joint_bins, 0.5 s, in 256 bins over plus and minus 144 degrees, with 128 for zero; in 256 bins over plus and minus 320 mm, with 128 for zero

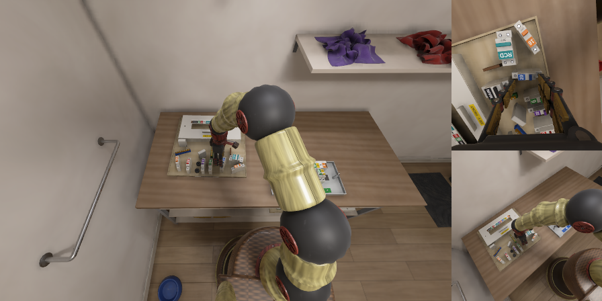R joints -28 24 31 90 0 35 -52, 534 267 915, -1 0 -100, -98 18 0, 56. Torso joints 281. Base. Camera 48 201 1759, 54 4 -84, 8 -100 0

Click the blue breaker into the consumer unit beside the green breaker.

128 130 127 129 128 127 128 108 128 128 128 128
